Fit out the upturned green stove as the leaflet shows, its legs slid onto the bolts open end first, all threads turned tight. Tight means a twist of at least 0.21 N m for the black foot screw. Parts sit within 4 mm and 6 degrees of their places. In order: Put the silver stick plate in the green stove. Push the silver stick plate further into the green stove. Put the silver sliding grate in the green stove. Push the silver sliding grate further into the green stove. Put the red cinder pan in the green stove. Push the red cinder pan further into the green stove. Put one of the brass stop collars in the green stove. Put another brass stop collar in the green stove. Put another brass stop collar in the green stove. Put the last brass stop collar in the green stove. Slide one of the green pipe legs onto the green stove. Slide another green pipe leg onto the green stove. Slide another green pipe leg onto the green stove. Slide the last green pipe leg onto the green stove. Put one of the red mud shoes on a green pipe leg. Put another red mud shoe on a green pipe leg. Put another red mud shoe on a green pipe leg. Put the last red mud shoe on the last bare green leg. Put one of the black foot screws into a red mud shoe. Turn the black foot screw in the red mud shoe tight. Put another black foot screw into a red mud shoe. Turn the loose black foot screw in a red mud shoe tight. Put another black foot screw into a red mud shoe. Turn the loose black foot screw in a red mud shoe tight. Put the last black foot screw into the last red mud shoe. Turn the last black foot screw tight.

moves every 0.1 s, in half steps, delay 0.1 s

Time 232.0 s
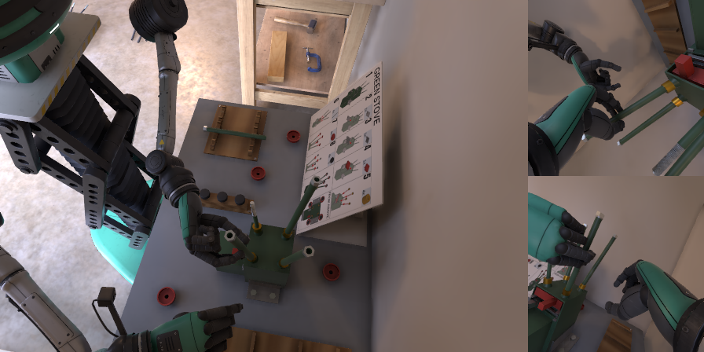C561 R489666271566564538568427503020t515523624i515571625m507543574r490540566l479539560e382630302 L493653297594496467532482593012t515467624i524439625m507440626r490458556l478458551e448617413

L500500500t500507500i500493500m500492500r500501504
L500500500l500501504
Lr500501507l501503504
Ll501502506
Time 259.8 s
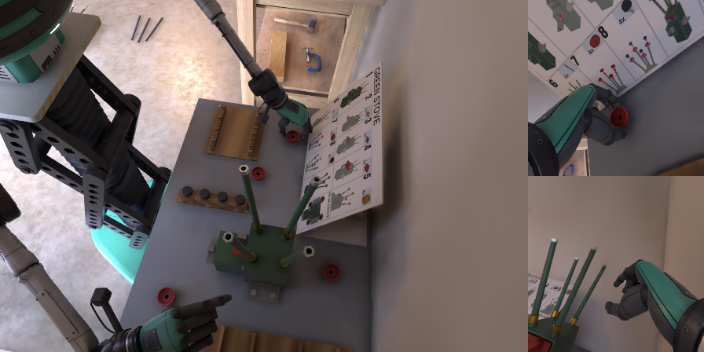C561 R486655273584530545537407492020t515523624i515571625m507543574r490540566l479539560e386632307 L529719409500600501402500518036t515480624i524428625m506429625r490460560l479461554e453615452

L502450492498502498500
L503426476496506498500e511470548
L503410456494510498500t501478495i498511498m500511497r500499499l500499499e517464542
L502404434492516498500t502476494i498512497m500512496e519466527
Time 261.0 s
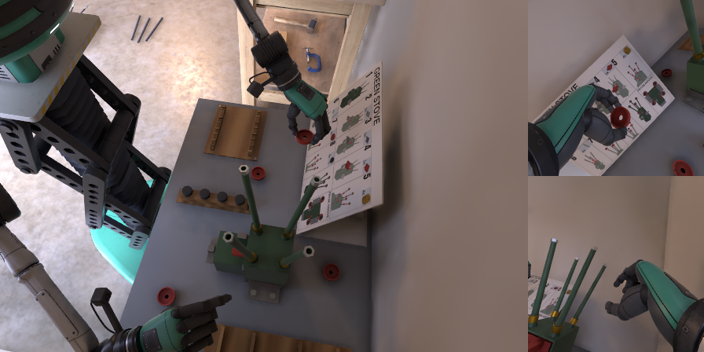C561 R486655274584530545537407492020t515523624i515571625m507543574r490540566l479539560e386632306 L530662366505598482416513552034t515480624i524428625m505431625r490458556l478458551e466596459

L502404414490522496500e531466465
L501404412490522496500e529466461
L504404414488522496500e529464455
L504404414488522496500e525462453
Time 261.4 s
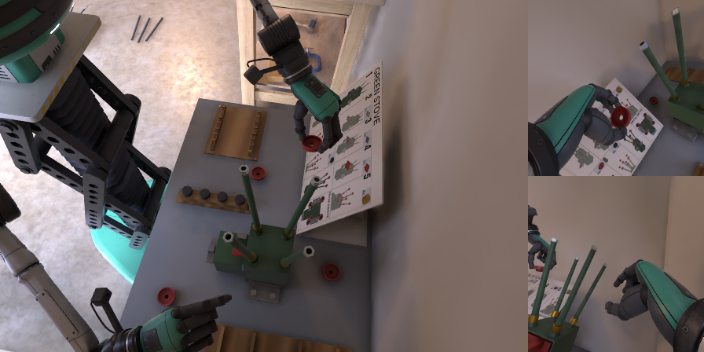C561 R486655274584530545537407492020t515523624i515571625m507543574r490540566l479539560e386632307 L531644349504597475425519563034t515480624i524428625m505431625r490458556l478458551e473588450

L502404414490522494500
L502404414490522494500
L500422424490520496500
L496466446492514498500
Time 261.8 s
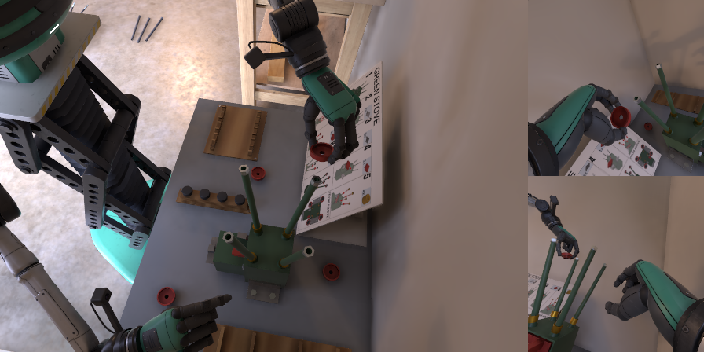C561 R486655273584530545537407492020t515523624i515571625m507543574r490540566l479539560e386632307 L531622328502594467438528574034t515480624i524428625m505431625r490458556l478458551e477581438

L495502470496506498500
L498508490498502498500
hold
hold
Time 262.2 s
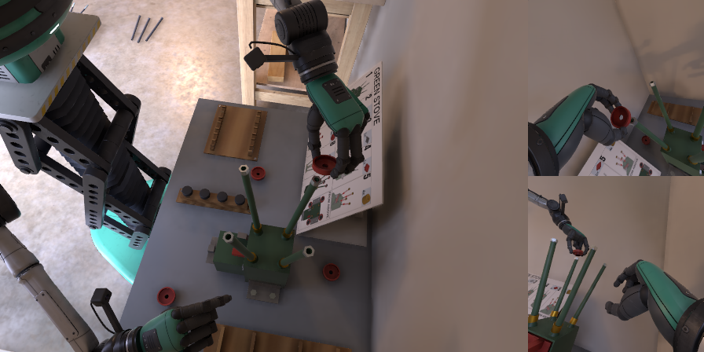C561 R486655273584530545537407492020t515523624i515571625m507543574r490540566l479539560e386632306 L531622324502594465441529575034t515480624i524428625m505431625r490458556l478458551e476582435

hold
L498500498
L496504498
L492506498
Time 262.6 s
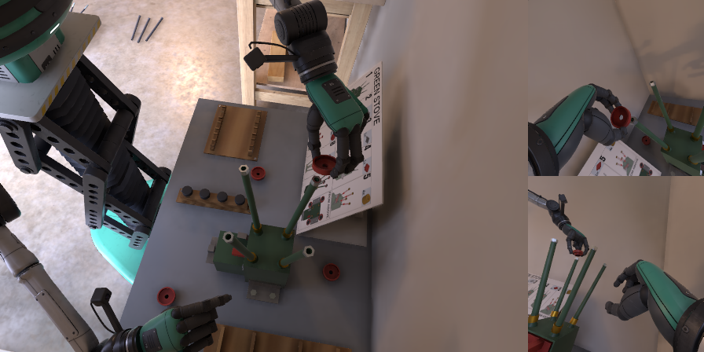C561 R486655273584530545537407492020t515523624i515571625m507543574r490540566l479539560e386632306 L530623324502594465441530575034t515480624i524428625m505431625r490458556l478458551e476582435

L492506498
L492506496
L492506496
L492506496
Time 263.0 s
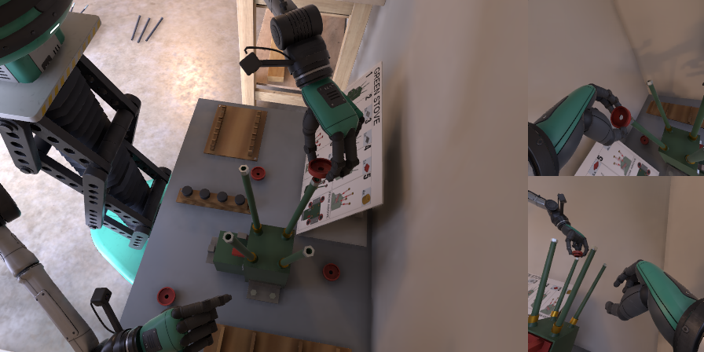C561 R486655274584530545537407492020t515523624i515571625m507543574r490540566l479539560e386632306 L528624323502594465441530575034t515480624i524428625m505431625r490458556l478458551e476583435

L492508496500500502500
L496508496
L500506496502500502500
L502504494508502506500
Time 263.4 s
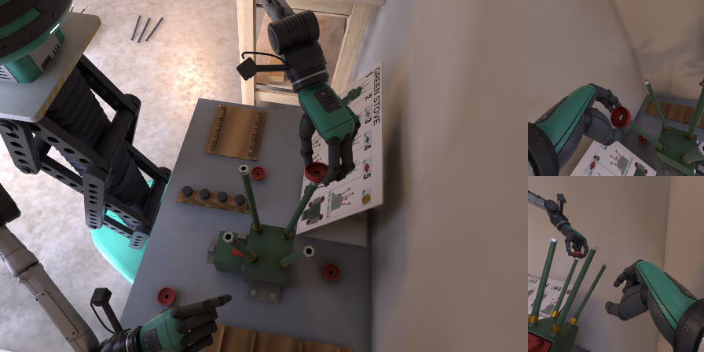C561 R486655273584530545537407492020t515523624i515571625m507543574r490540566l479539560e386632306 L528626322501594465440528575034t515480624i524428625m505431625r490458556l478458551e476584434

L504502492514504510500
L506502492520506513500
L504504492522506515500
L502504492522506515500
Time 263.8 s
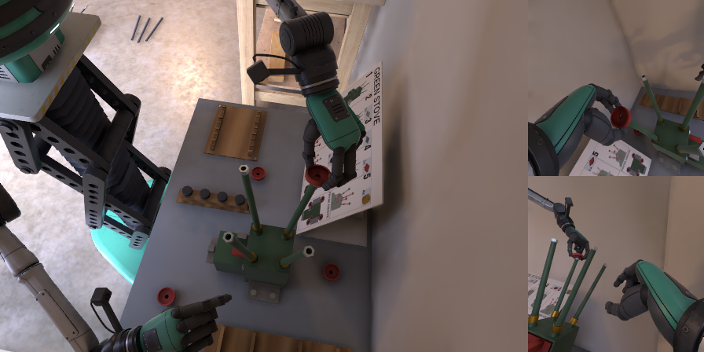C561 R486655273584530545537407492020t515523624i515571625m507543574r490540566l479539560e386632307 L528627321489598481442509581034t515480624i524428625m505431625r490458556l478458551e476580424

L500504494518504513500
L500502498512502508500
hold
L500498502
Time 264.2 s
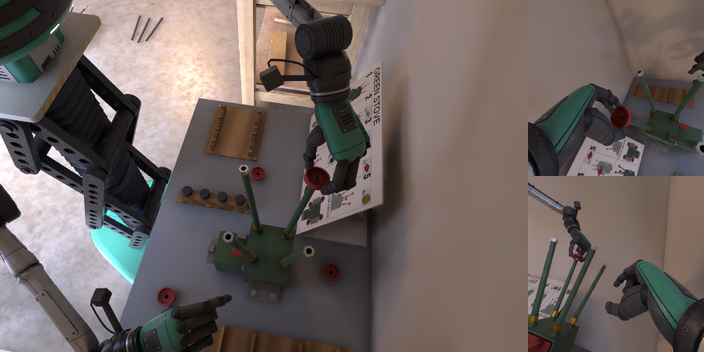C561 R486655273584530545537407492020t515523624i515571625m507543574r490540566l479539560e386632307 L528628321484598489443500582034t515480624i524428625m505431625r490458556l478458551e475577416

L500498500500500500500
L500498500
Lt501478495r500499499
Lt500489498i499506499m500504499r500499500
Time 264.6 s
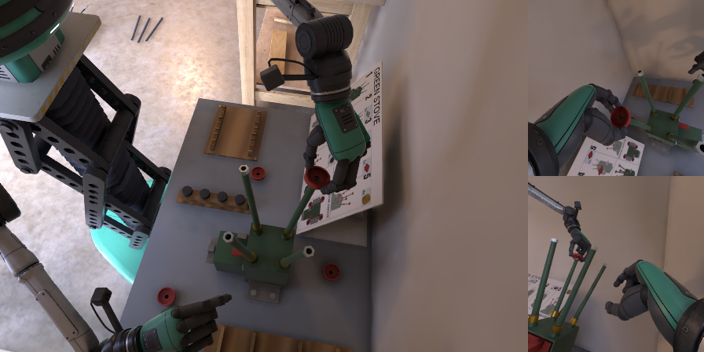C561 R486655273584530545537407492020t515523624i515571625m507543574r490540566l479539560e386632306 L528628321484598489443500582034t515480624i524428625m505431625r490458556l478458551e475577416

Lt501500500i500499500m500500501r500501500
Lt501501500m500499500r500501500
Lt501501500i500498500m500498500
Lt500502500i500498500m500498499
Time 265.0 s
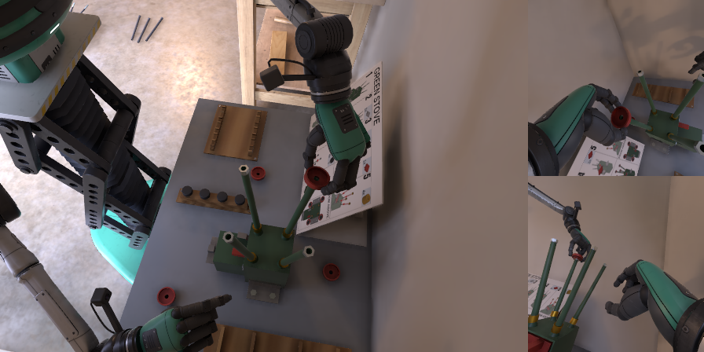C561 R486655273584530545537407492020t515523624i515571625m507543574r490540566l479539560e386632306 L528628321484598489443500582038t515482624i524426625m505429625r490458556l478458551e475577416

Lt500503500i500497500m500497500
Lt500507500i500493500m500491500r500501504l500501501
Lt500505500l501502505
Lm501493500r500501507l500501504
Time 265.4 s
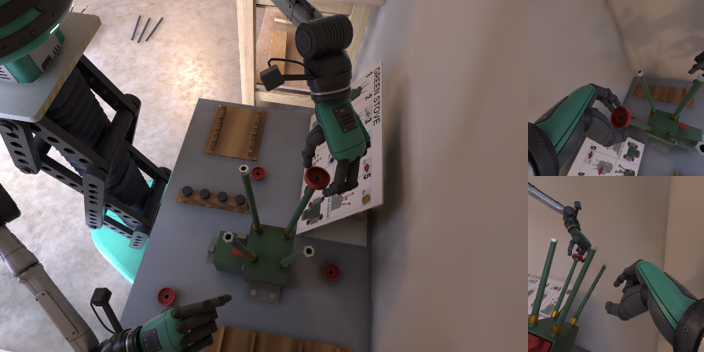C561 R486655273584530545537407492020t515523624i515571625m507543574r490540566l479539560e386632306 L528628321484598488443500582051t515487625i524420626m506421625r490459559l478460553e475577416

Ll500501503
Lr500500504l501502503
Lr500500502l501501503
Lr500500502
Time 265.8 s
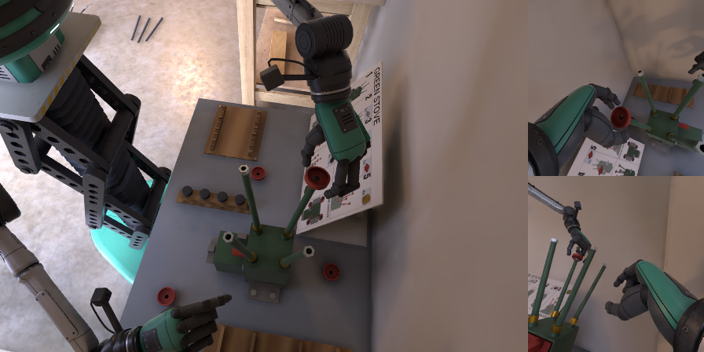C561 R486655273584530545537407492020t515523624i515571625m507543574r490540566l479539560e386632306 L528628321484598489443500582054t515488624i524419625m506419625r490460566l479461558e475577416

hold
Ll500500502
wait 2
L502488504t500503500i499497500m500497500
L508470508
L529464527t500502500
